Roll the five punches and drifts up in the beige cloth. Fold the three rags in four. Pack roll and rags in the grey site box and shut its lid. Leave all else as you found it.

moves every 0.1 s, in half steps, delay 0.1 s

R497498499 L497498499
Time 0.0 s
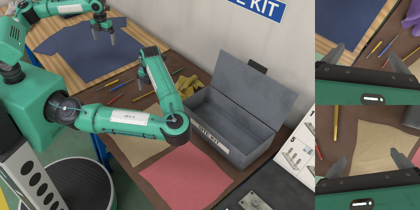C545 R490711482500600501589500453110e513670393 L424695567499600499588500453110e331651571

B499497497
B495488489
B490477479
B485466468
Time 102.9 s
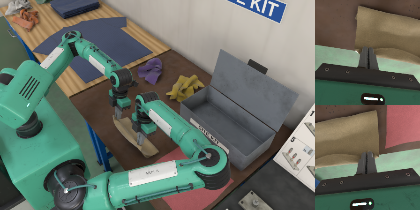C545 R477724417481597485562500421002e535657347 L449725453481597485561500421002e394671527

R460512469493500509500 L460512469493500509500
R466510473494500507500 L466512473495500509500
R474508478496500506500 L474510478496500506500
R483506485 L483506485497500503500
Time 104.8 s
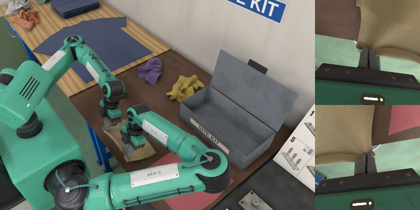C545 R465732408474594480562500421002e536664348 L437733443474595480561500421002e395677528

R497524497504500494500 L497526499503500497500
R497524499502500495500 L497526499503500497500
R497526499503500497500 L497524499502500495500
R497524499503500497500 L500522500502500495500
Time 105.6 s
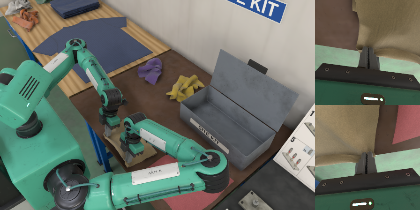C545 R464742408479597484561500421002e536667350 L437744443479597484561500421002e395681528

hold
hold
R498498501500500500507 L497498499500500500510
L497500499500500500507
hold
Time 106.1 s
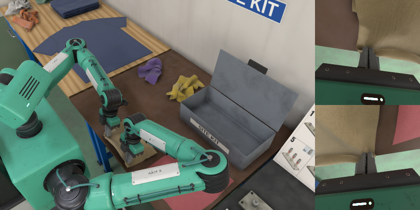C545 R464743408480597484561500421008e536667350 L437744443480597484561500421006e395681528

R499498498
R499498498500500500513 L499498498500500500514
hold
hold
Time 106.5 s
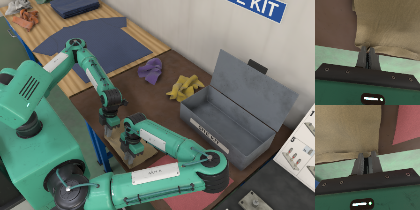C545 R464743408480597484561500421022e536667350 L437744443480597484561500421018e395681528

hold
R497498499500500500508 L498498501500500500508
hold
hold
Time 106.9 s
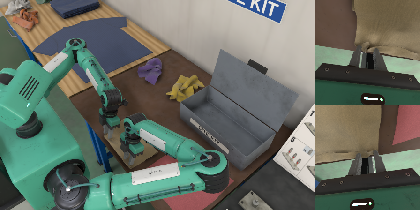C545 R464743408479597484561500421030e536667350 L437744443479597484561500421030e395681528

hold
hold
hold
hold
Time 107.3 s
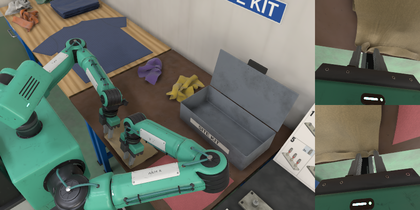C545 R464742408479597484561500421030e536667350 L437744443479597484561500421030e395681528

hold
R506480500501502497503 L501480502501502497505
R513462499502504495505e499470481 L505460507502504495511
R518454497503508492500 L507454508504506494500
